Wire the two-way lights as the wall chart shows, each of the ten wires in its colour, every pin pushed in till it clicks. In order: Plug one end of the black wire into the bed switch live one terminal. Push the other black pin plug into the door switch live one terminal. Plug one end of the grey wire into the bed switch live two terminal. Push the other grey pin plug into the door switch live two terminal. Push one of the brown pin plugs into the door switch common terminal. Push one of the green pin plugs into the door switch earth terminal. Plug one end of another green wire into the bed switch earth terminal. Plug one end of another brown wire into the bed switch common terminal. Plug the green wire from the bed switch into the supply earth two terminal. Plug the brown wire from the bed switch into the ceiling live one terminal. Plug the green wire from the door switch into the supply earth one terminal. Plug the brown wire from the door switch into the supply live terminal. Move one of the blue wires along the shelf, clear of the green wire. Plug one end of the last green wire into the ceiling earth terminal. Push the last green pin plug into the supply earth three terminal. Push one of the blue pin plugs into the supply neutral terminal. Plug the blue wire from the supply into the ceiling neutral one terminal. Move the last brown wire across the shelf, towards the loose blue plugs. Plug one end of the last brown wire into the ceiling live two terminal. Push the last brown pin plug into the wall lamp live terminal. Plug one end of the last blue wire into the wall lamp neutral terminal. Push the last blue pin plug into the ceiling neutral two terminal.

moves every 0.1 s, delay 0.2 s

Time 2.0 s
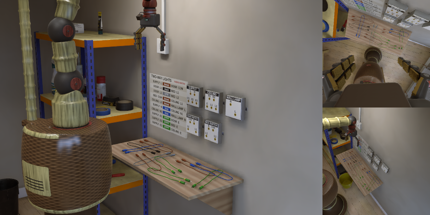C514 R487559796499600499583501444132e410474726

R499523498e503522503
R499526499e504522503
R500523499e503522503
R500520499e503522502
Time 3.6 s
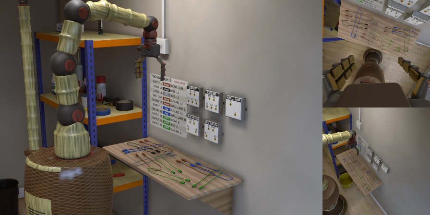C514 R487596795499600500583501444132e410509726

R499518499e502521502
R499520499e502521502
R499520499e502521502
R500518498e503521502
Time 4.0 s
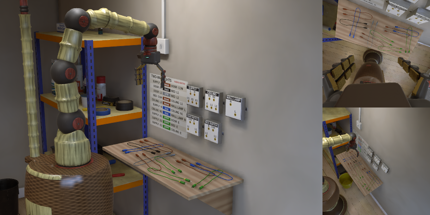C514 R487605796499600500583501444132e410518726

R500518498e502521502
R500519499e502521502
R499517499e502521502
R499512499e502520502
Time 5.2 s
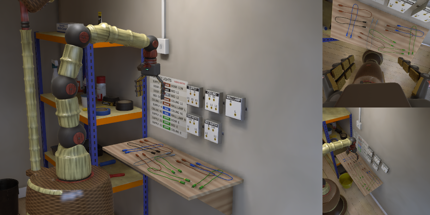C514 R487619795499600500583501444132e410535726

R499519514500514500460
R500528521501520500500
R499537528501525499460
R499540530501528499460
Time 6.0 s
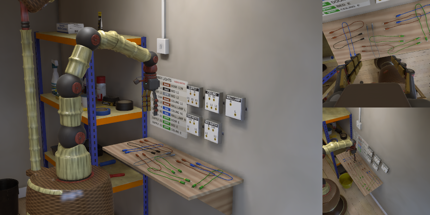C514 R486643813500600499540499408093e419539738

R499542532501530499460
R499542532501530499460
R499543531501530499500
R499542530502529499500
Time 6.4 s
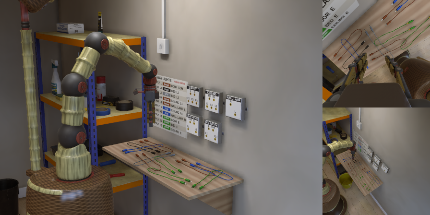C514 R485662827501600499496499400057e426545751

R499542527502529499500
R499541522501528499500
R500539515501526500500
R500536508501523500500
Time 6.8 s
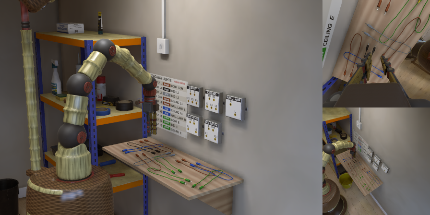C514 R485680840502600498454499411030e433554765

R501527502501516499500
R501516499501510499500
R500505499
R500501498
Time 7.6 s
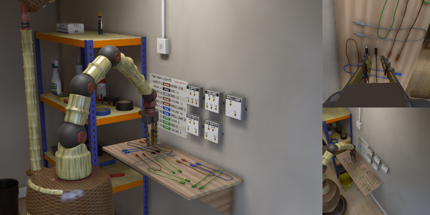C514 R485696843502600498429500430030e437562774

R501513498
R501521498500501500500
R501524498
R501519498
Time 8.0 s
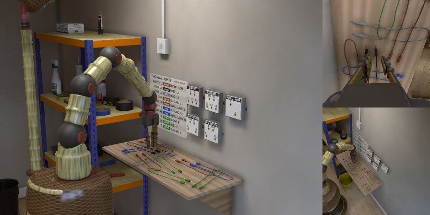C514 R485700843502600498428500430028e438563775

R500511499
R500504499
hold
hold
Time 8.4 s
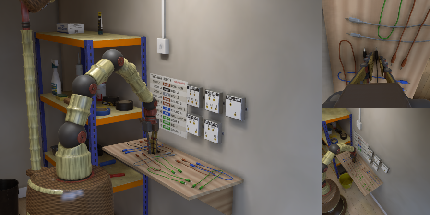C514 R486707843502600498428500431018e441568778

R499501498500500500491
R499501498500500500491
R499501498500500500491
hold
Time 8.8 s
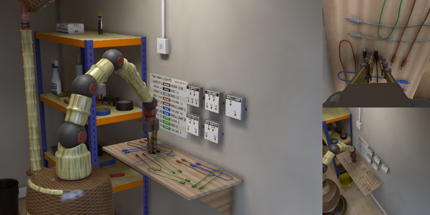C514 R485707843502600498428500431018e441568778

hold
R500501498500500500483
hold
hold
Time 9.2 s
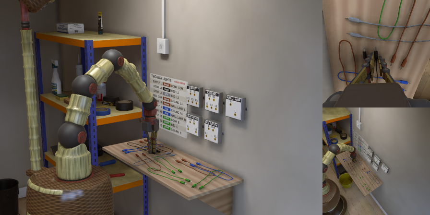C514 R485707843502600498428500431012e441568778

hold
hold
hold
hold
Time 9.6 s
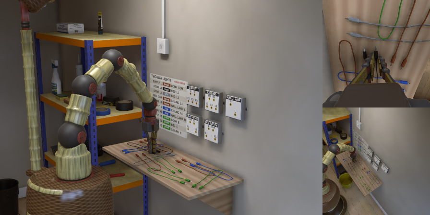C514 R485707843502600498428500431011e441568778

R500492498
R498483500
R493468508499496500500
R487458515499491499500
R481452525498486498500
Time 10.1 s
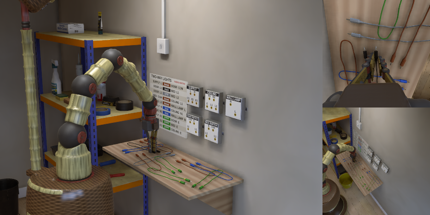C514 R485705843502600498428500431011e440566777

R476452530498483498500
R476452532498481498500
R479451530498479498500
R483449527498478497500
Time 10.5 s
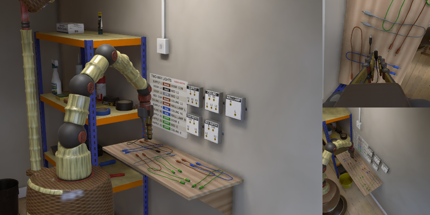C514 R478686853505600497442500419011e432560776

R487448525499477496500
R490447522499476495500
R492446520499475495500
R494445519499474495500
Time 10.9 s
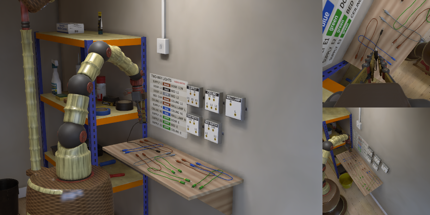C514 R470665866511599497471500404011e425556777

R495446518500474494500
R495447517501475494500
R496446516501475494500
R497447515502477494500
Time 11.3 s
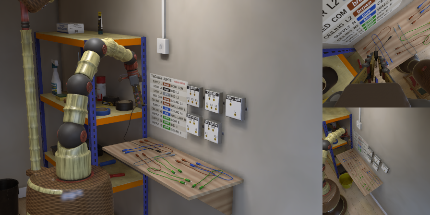C514 R467643875519598502509500400011e420553775

R497449512502479494500
R499450509503481494500
R500451507504483494500
R501452505504485494500
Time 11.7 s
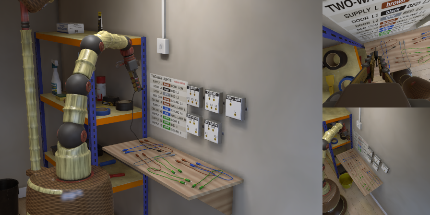C514 R465621882526596512542500409011e417549772

R501454504504486494500
R501455503504487494500
R501456503505487495500
R501455503505487495500
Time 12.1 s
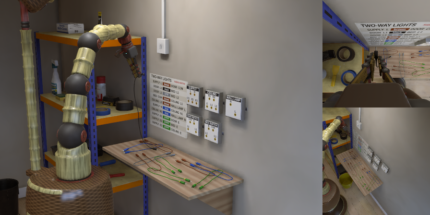C514 R465601885530593524562500422011e415546767

R501454502505487495500
R501455502506487495500
R501457502506487496500
R501466501505490497500
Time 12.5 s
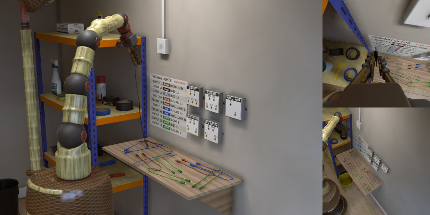C514 R465583887531588536576500435011e414543763

R501478501503494498500
R500489501502497499500
R500495499
hold
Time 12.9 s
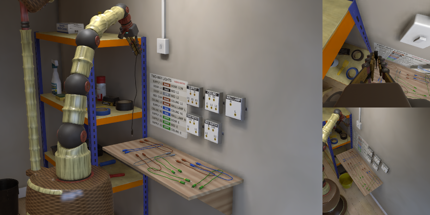C514 R466569889528584546585500447011e415542761

hold
hold
hold
R501498497
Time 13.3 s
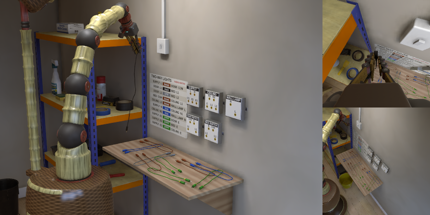C514 R466568889528584547586500448011e415542761

R501497496
hold
hold
hold
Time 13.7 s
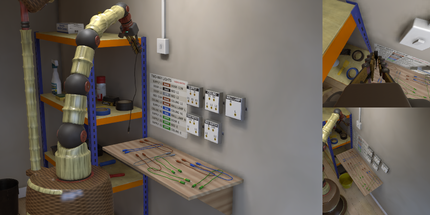C514 R466568889528584547586500448011e415542760

hold
hold
hold
hold
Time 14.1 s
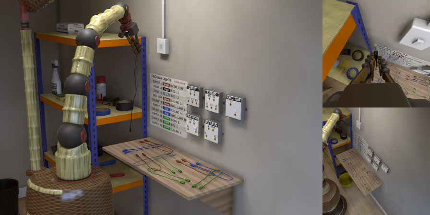C514 R466568888528584547586500448011e415542760

hold
hold
hold
hold
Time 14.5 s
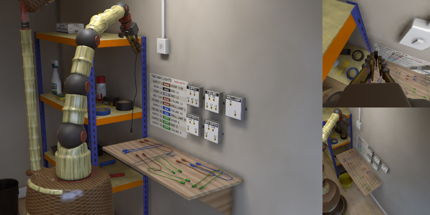C514 R466568888528584547586500448011e415542760

hold
hold
hold
hold
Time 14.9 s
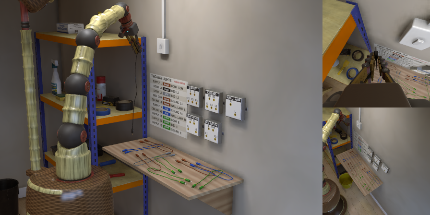C514 R466568888528584547586500448011e415542760

hold
hold
hold
hold
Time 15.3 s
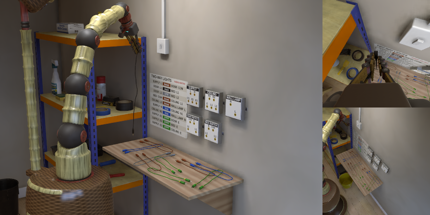C514 R466568888528584547586500448011e415542760

hold
hold
hold
hold
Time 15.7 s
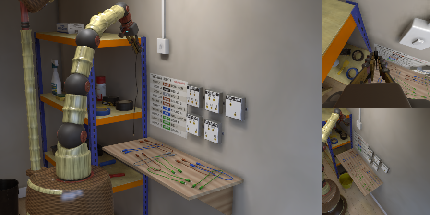C514 R466568888528584547586500448011e415542760

hold
hold
hold
hold
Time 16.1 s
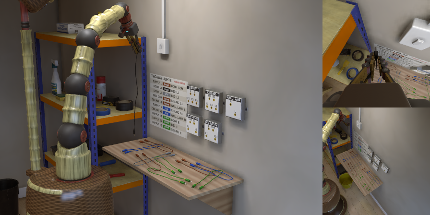C514 R466568888528584547586500448011e415542760

hold
hold
hold
hold
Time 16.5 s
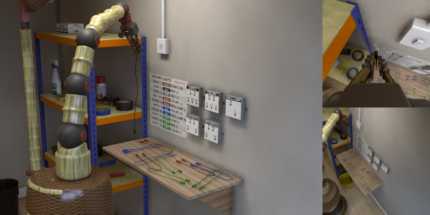C514 R466568888528584547586500448011e415542760

R504497494
R508497488499501501500
R518502476498502501500
R528508466497503501500
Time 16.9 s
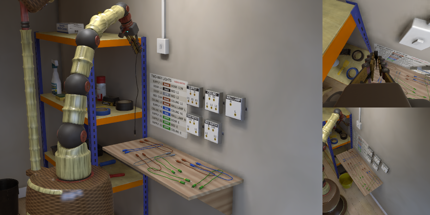C514 R466568888528584547586500448011e415542760

R537513456497504502500
R543515450496505503500
R544518447496505503500
R543520447496505502500
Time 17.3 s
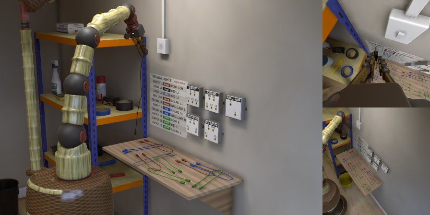C514 R477571875528586543583500445011e416539752

R540523448495505502500
R538525448495505503500
R537528448496505503500
R536532448496505502500
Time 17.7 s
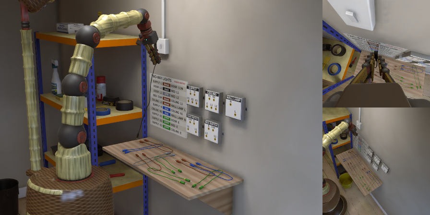C514 R496580854527589536579501439011e418537743

R533536449495505502500
R532539452495505503500
R531542454496506503500
R530544455496505503500
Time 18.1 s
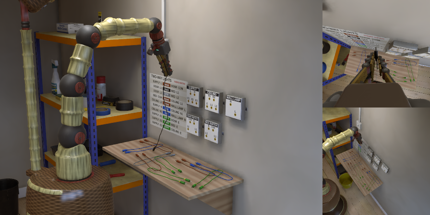C514 R511594832525592530575501434011e420536736

R528545456496505502500
R528546457496505502500
R526548458496505503500
R524551460496505503500
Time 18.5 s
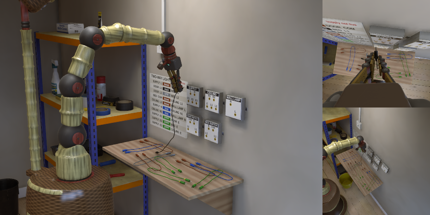C514 R524613813523595523570501429011e424538734

R521554464497505503500
R518557467497505503500
R517557471497505503500
R516556476497504502500
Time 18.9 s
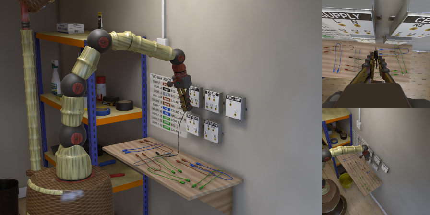C514 R535636797519597517565501424011e433541735

R517551488498503501500
R517543499498502501500
R514530505499501500500
R509517507
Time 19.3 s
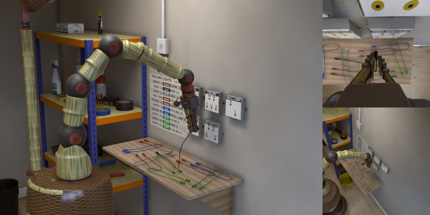C514 R543660787516598513560501420011e445548737

R503506504
hold
hold
hold
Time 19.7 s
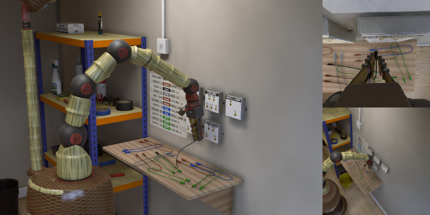C514 R548670789516598512559500419011e452553741

hold
R498498501
R497498503
hold
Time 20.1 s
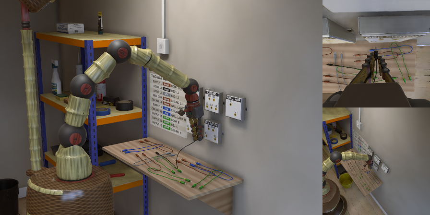C514 R548670789516598512559500419011e452553741

hold
hold
R503498503
R507499506
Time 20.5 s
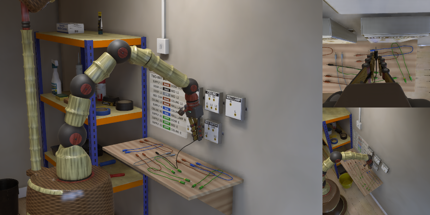C514 R548670790516598512559500419011e452553741

R507500506
R504499503
R501496501
R501496501
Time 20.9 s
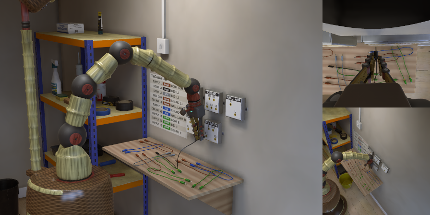C514 R550670791516598512559500419011e454554742

R501496501
hold
R500494500
R500493500
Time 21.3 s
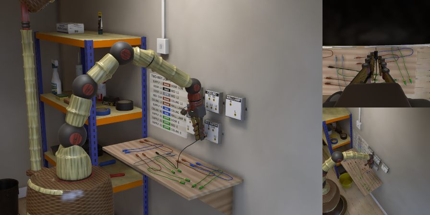C514 R551670792515598512559500420011e455555743

R500492500
R500491500
R500491501
R501491501
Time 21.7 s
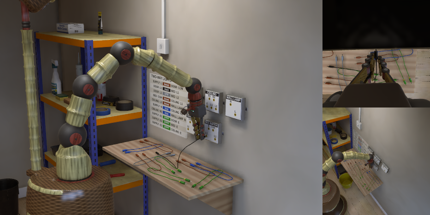C514 R551670792515598511559500420011e455555743

R501494501
R502498501
R503499502
R504499503
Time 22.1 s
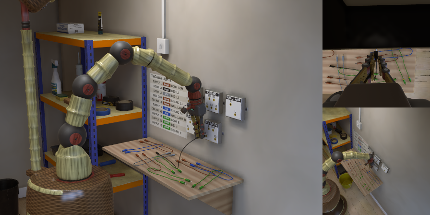C514 R551668792515598511559500420011e455554743

R506499504
R506499504
R506498504
R507498505
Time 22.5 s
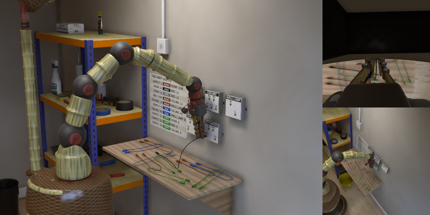C514 R552668793515598512559500420011e456555743

R509499506
R510499506
R508498505
hold
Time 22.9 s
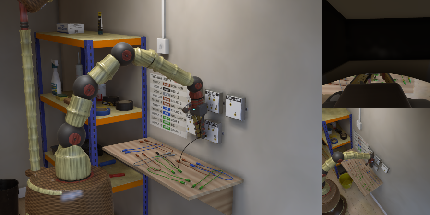C514 R553668793514598511559500419011e458556744

R502498501
R499498499
R498498499
hold
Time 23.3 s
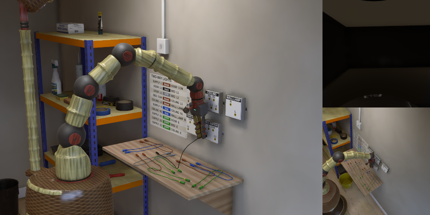C514 R553669794514598511559500420011e458557745

hold
R499498499500500499510
hold
hold
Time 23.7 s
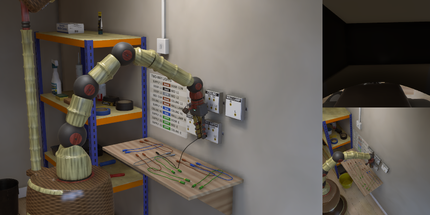C514 R553669794515598511559500420011e456556744

hold
R498498499
hold
hold
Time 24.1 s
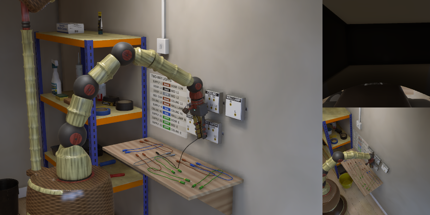C514 R554669794516598511559500420017e456555744

hold
R496495498
R492491495
R484484490500497500500
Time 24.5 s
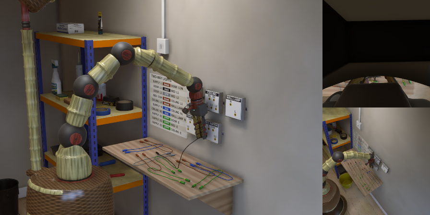C514 R553669794516598511559500419021e456555744

R475477484500491501500
R468479488499485502509
R465489501498481502500
R464503519497479502500
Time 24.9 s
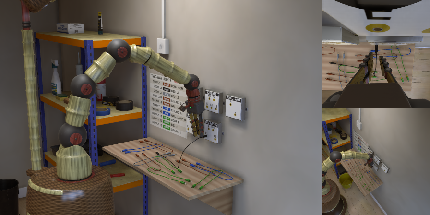C514 R547663790515598512564500423021e450551740

R463513534497478502500
R462517541497477502500
R461518542497476502500
R460518541497476502500
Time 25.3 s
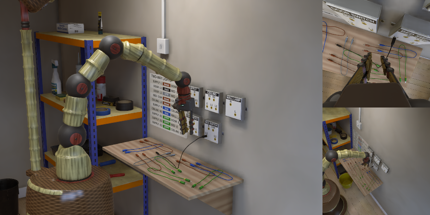C514 R533663796509599513584499445030e444548741

R460518541498476502500
R460517542498476501500
R461518542497476501500
R462519541497476500500
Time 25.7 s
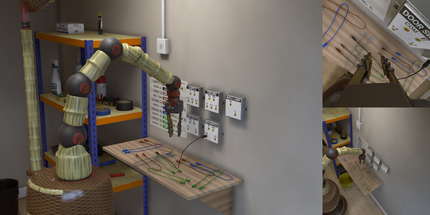C514 R516672814503599510597500478030e442551750

R464523538498475500500
R470527530498476500500
R481533520498478500500
R491531510499483500500
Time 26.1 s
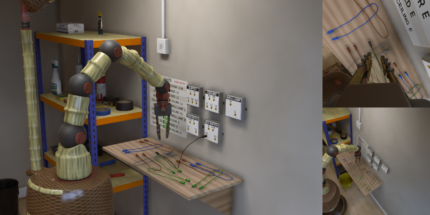C514 R500681831500600505599500514030e440555761

R496523503500489500500
R499512499500494500500
hold
hold
